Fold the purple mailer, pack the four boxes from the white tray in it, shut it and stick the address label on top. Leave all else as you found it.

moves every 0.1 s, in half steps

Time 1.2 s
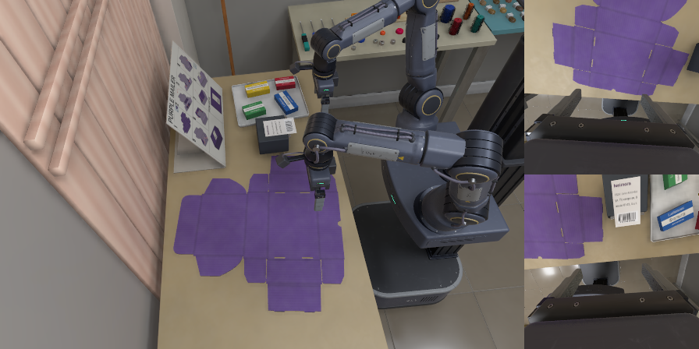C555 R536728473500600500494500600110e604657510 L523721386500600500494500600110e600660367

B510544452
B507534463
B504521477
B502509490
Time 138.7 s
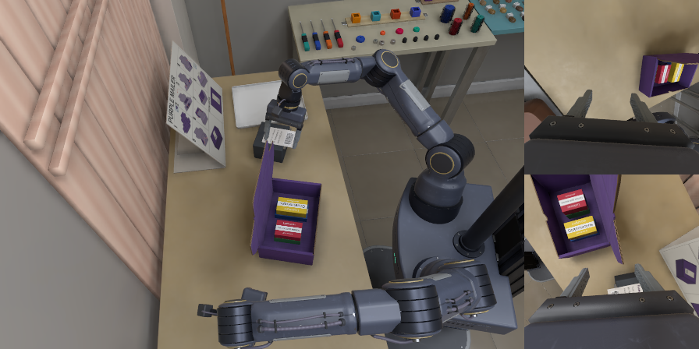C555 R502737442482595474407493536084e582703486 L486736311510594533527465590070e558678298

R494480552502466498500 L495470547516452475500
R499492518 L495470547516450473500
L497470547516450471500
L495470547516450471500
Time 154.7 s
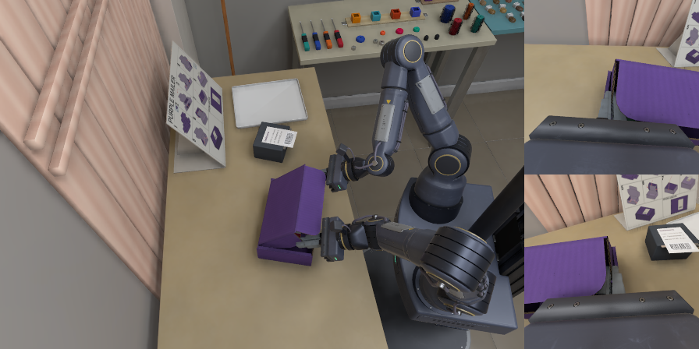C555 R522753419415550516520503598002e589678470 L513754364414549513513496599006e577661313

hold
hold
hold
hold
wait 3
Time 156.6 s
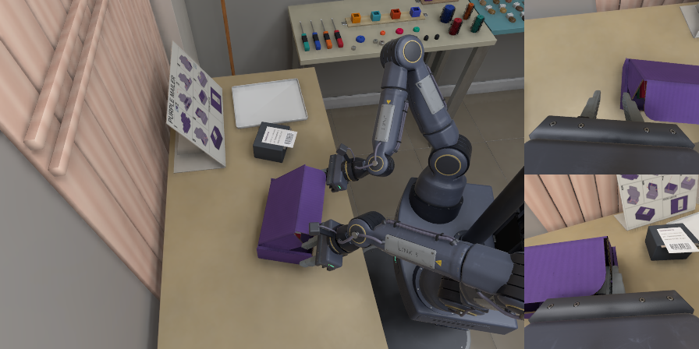C555 R522753419415549516520503598002e589678470 L515740348447584508516501599040e602657299

L498462502494502460500
hold
L504498499500500498500
hold
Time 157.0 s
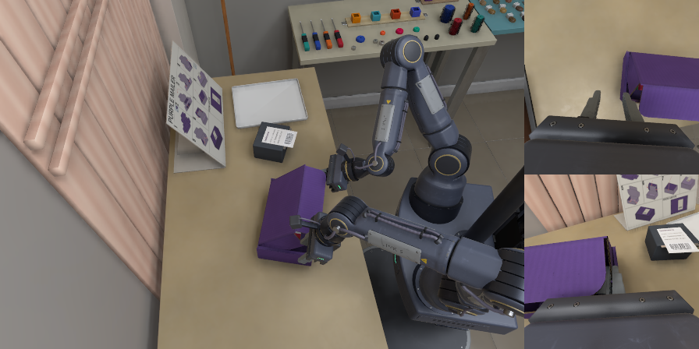C555 R522753419415549516520503598002e589678470 L515735349463593506517500599040e597657301

L502498500500502500540
L498494512497518494540
L496486527492538489540
L493482535490550485540
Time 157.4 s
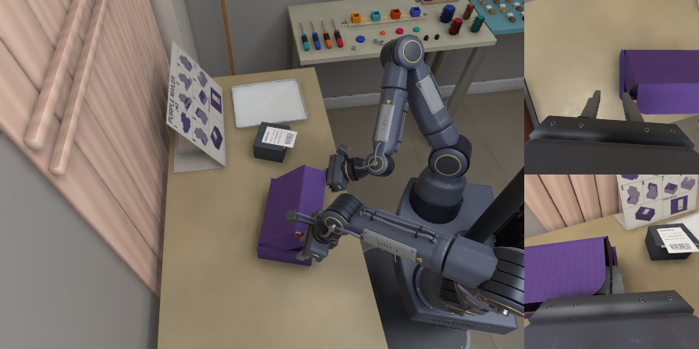C555 R522753419415549516520503598002e589678470 L514734351468594509530502595046e594657302

L493482535490552485540
L493482535490554485540
L496482537490554485527
L494482537489554483500
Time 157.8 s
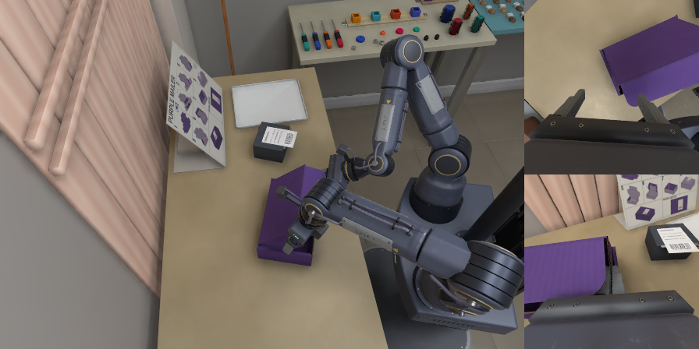C555 R522753419415549516520503598002e589678470 L513731358480597511561503579097e584659306

L493482535489552483500
L494482537490552485500
L494482537492554485500
L494484537491554483500
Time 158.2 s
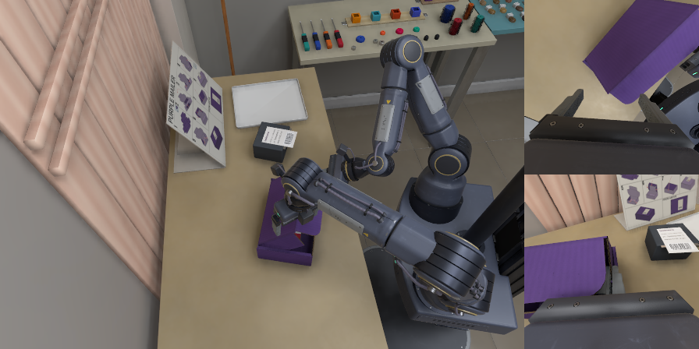C555 R522753419415549516520503598002e589678470 L511727367498600507589498545102e572663312

L494490539491552481500
L497498543493550479500
L499508547496548476500
L502524554499546468500
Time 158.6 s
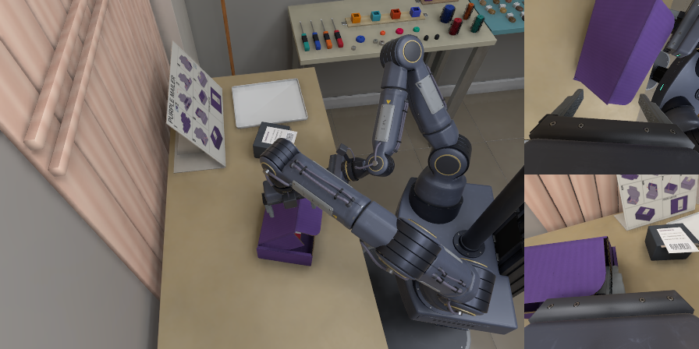C555 R522753419415550516520503598002e589678470 L510726376515599500598485509102e559671324

L505538560500540462500
L510550551501530465500
L516558540500524474500
L519554519499514484500
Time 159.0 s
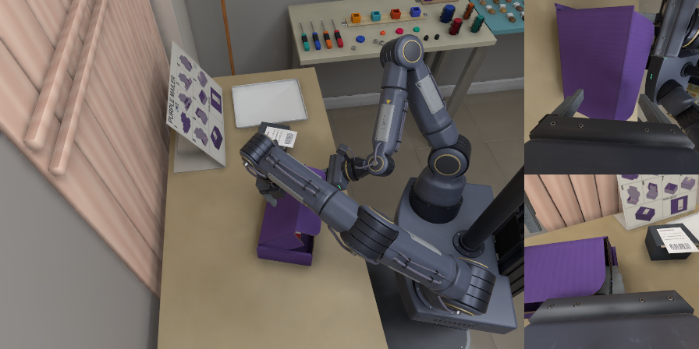C555 R522753419415550516520503598002e589678470 L511736387538592493591461486102e547685338

L521546505
L515528496
L508510497
hold
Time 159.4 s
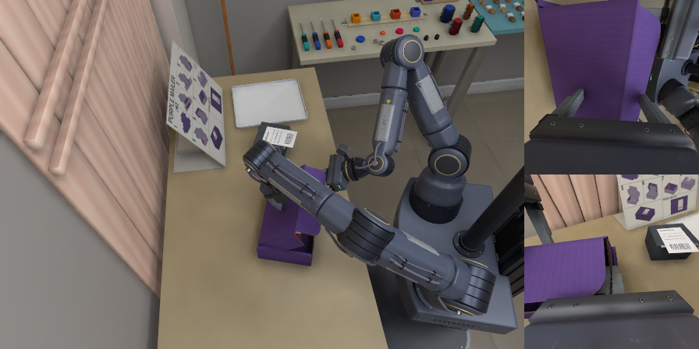C555 R522753419415550516520503598002e589678470 L514743388541591492589458484102e546686337

hold
R502502500498500498538
hold
hold
hold
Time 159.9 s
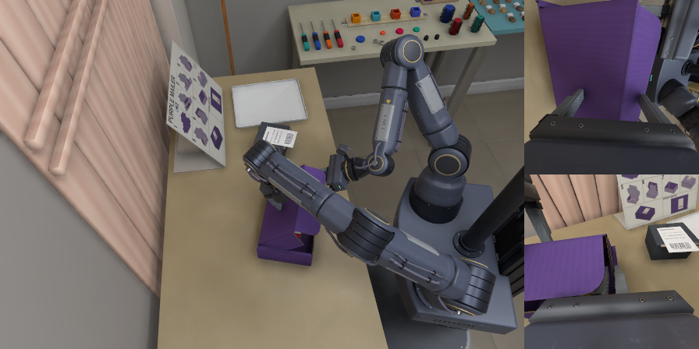C555 R522754419415550516520503598017e589678470 L514743388541591492589458484102e546686337

hold
hold
hold
hold
hold
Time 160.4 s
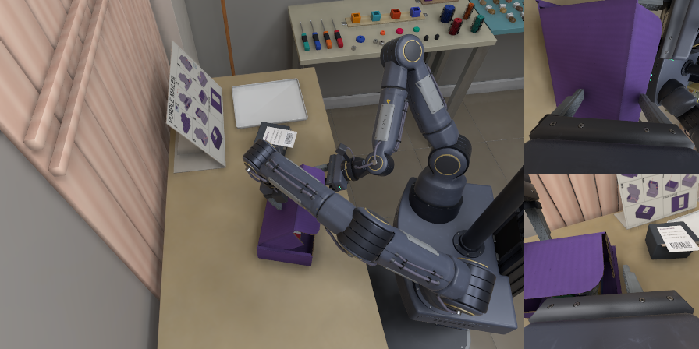C555 R522754419415550516520504598040e589678470 L514743388541591492589458484102e546686337

R514492498502500498500
R528484500503498493500
R536480511502496490500
R537480527501496484500
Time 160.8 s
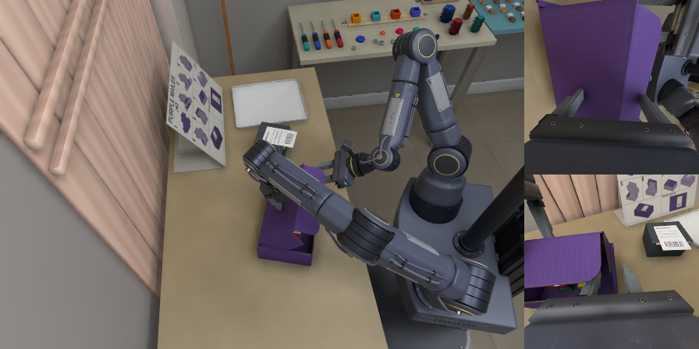C555 R528751421418555515519501598040e597673470 L514743388541591492589458484102e546686337

R531482546500498476500
R523484559498498474500
R511488543495500483500
R504494515
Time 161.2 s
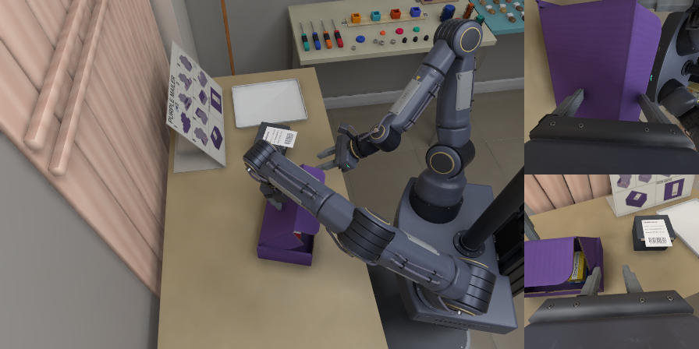C555 R532748430427567513518500598040e620663466 L514743388541591492590458484102e546686337

R500498502500500498500
hold
hold
R492482515510488498492 L504510497504500514464
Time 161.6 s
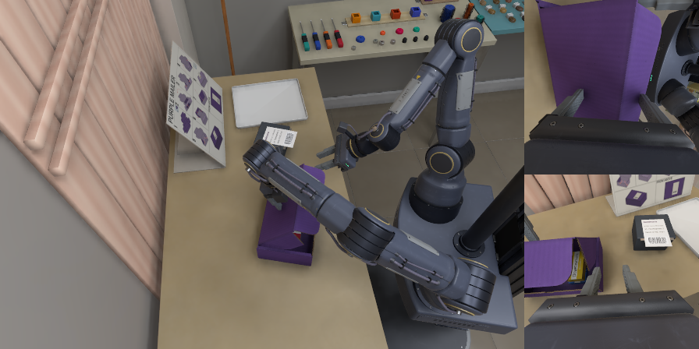C555 R531748430427567513517499599040e621663465 L514743388540591493590459484102e546686337

R483464533519476495500 L504518497506500525500
R478456540520472499500 L502520498505500532500
R476456542517472503500 L496520501505500534500
R474458543515472508500 L496520501507500531500
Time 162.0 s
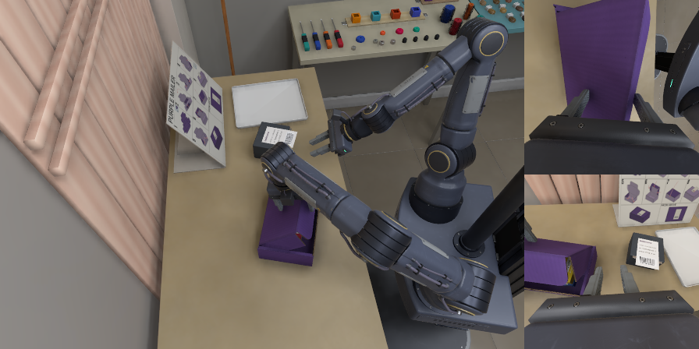C555 R526739439425566507497486599032e631658457 L513747388518598497597482482075e551679331

R474454543514470512500 L500520500507500529500
R476458540515470518500 L506522497504500528500
R476462538516472522500 L510524496504500528500
R475480532514474522500 L512528496505500530497
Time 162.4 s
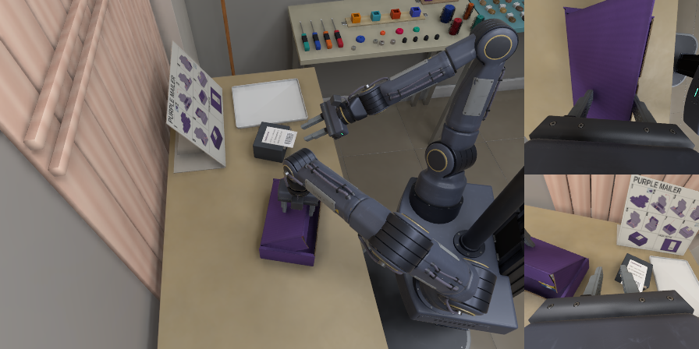C555 R520731448416555497479474594032e635657452 L514752388497600501598503482067e558672326

R475500524514474522500 L512532496505500532500
R486524504516474522500 L510534496505500534509
R500540486518474522500 L510536496505500534500
R506532485514482514500 L510526496503500520500
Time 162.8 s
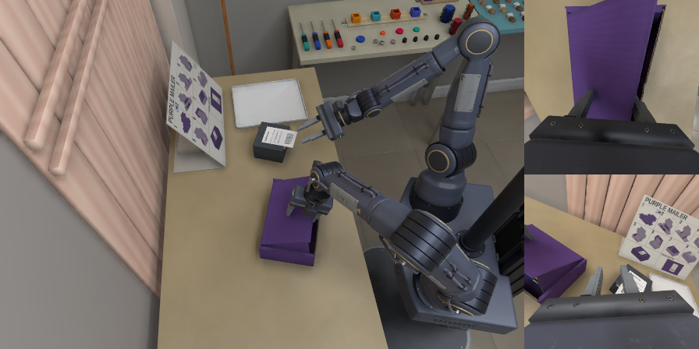C555 R518737448411543485467461586032e630660460 L516759387472596505594529483068e566666324

L506510499501500506500
hold
L502502500
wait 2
R502500500
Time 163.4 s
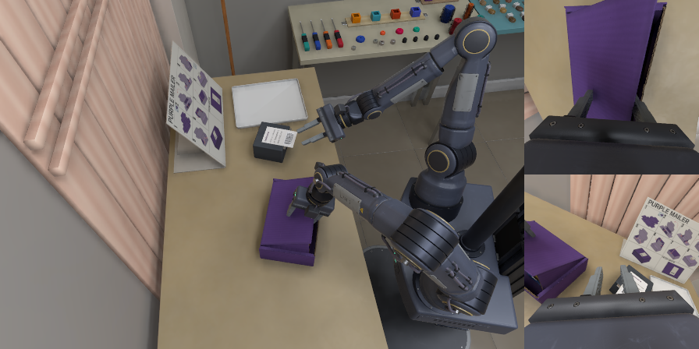C555 R518738448411543485466459585032e629660461 L516759387470595505594530483067e567665324

R502502498 L504502499499500496528
R506522489509492507500 L524504496499500492500
R513544482520486513500 L543506493498502484500
R519556491529490518500 L541506493497502480500
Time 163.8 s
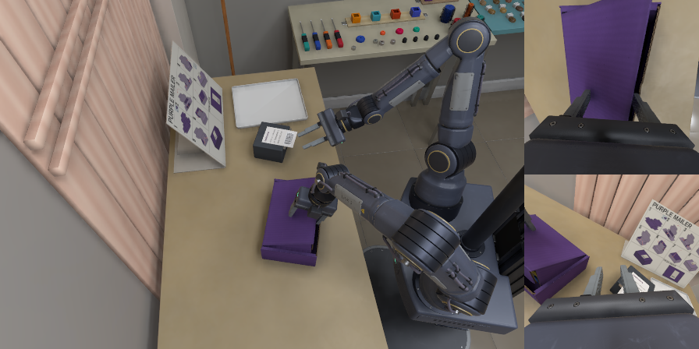C555 R519741446410541483464455582032e625662465 L519760387473596505595528483076e567665323

R523554506537496516500 L524506496497500482500
R524548527547502515500 L512512498497500480500
R527536540555508514500 L514522498495500479500
R524526551563512512500 L510522498495500481500
